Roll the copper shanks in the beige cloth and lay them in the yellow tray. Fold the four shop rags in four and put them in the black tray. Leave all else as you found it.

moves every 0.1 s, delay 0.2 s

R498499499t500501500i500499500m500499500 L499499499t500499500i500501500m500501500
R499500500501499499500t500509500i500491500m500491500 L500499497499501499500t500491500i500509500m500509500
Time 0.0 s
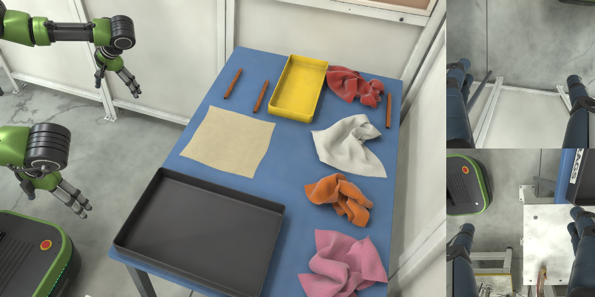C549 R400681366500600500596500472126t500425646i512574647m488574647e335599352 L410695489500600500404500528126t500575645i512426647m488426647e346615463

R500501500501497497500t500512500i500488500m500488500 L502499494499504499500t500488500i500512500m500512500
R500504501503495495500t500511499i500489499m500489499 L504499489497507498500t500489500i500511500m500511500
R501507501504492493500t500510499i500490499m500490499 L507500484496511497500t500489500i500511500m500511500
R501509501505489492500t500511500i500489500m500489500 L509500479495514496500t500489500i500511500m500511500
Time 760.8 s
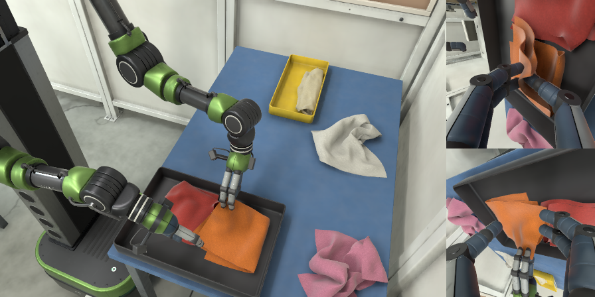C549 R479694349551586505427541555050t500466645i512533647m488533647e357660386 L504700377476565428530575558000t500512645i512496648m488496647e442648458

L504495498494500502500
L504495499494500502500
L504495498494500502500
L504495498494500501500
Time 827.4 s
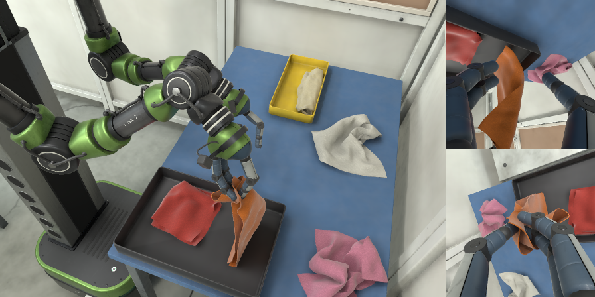C549 R508651354516593466417532546000t500492645i512505646m488505648e408648383 L514676406526582449596477512059t500539646i512462647m488462647e414659480

R497481502499502504500 L502485501494512497500
R497481503499501504500 L502484501494513498500
R497480503499501504500 L502483501494513498500
R496480503499501504500 L501483501494513498500
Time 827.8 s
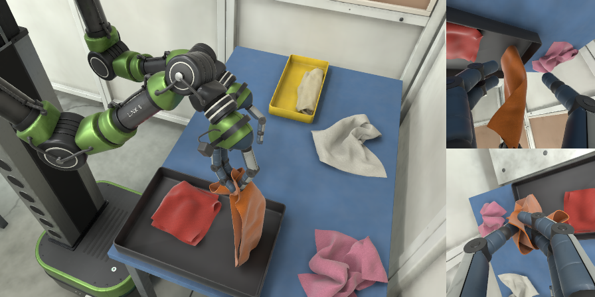C549 R507645355511593464417528548000t500492645i512505646m488505648e413646384 L514671407522578441596473500059t500539646i512462647m488462647e414659481

R497481503498501503500 L501483501494513498500
R497482502498501503500 L501484500494513498500
R497484502499501503500 L501486500495511499500
R498486502499501503500 L501489500496509499500
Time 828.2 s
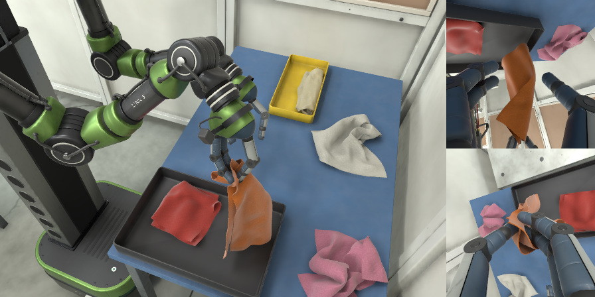C549 R506639356507593463416526548000t500492645i512505646m488505648e417643384 L515666407514573434595471488059t500539646i512462647m488462647e416659481

L500492500
hold
R498498500
hold
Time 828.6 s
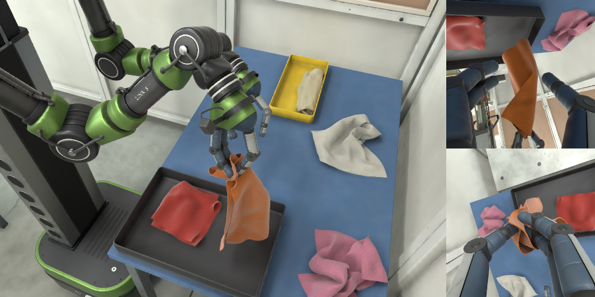C549 R506635356504592462416524548000t500492645i512505646m488505648e420641385 L515663407508571430593470481059t500539646i512462647m488462647e419659480

hold
hold
hold
hold
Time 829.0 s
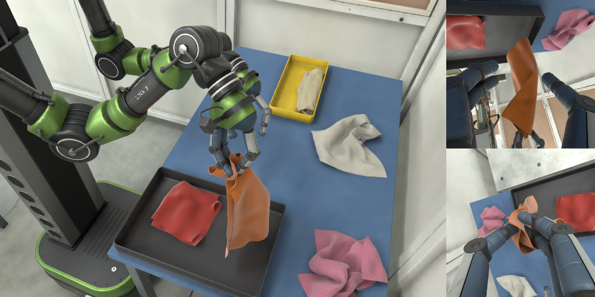C549 R506635356504592462416524548000t500492645i512505646m488505648e420641385 L515662407508570429593469480059t500539646i512462647m488462647e419659480

L498500499
hold
hold
hold
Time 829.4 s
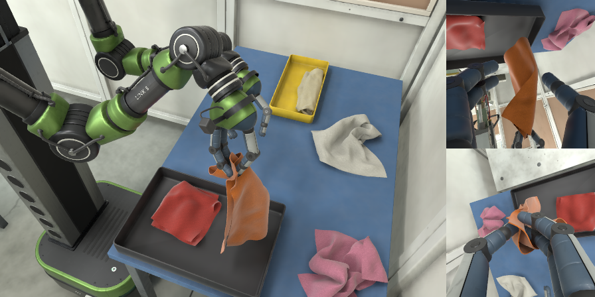C549 R506635356504592462416524548000t500492645i512505646m488505648e420641385 L515663407508570429593470480059t500539646i512462647m488462647e419659480

hold
hold
hold
hold
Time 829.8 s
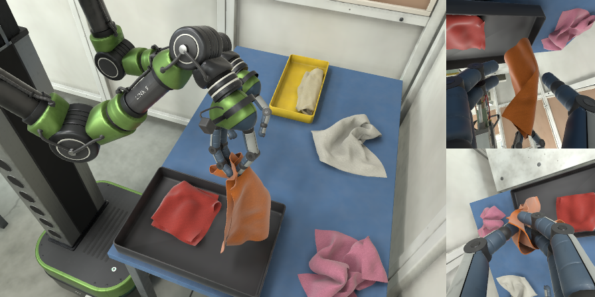C549 R506635356504592462416524548000t500492645i512505646m488505648e420641385 L515663407508570429593470480059t500539646i512462647m488462647e419659480

hold
hold
hold
hold
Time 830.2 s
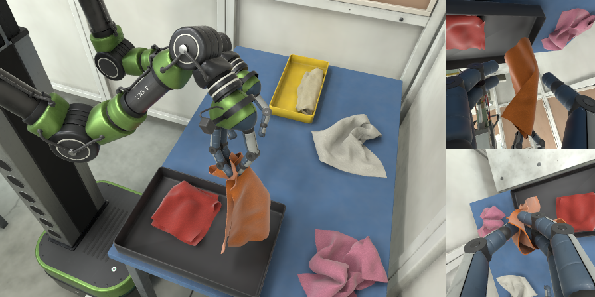C549 R506635356504592462416524548000t500492645i512505646m488505648e420641385 L515663407508570429593470480059t500539646i512462647m488462647e419659480

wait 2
R498498500499501500500 L499499500499500501500
R498498500499503502500 L498499500498500502500
R497497500497505504500 L498499500497500503500
R497496499496506506500 L498498500496499504500
R496496499495507507500 L498498500495499505500
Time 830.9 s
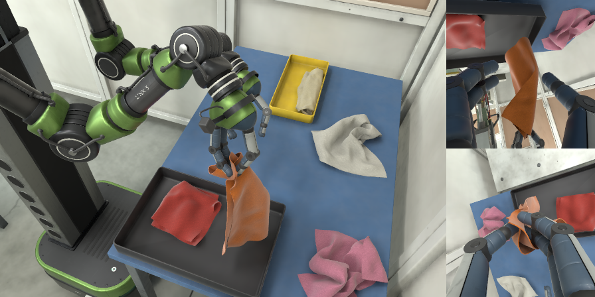C549 R505635356503592461416524549000t500492645i512504646m488505648e420640385 L515663406507570429593470481059t500539646i512462647m488462647e419659480

R496496499495508507500 L498498500495499506500
R496496499495508507500 L497498500495499506500
R496496500495508507500 L497498500495499506500
R496495499495508507500 L497498499495499506500
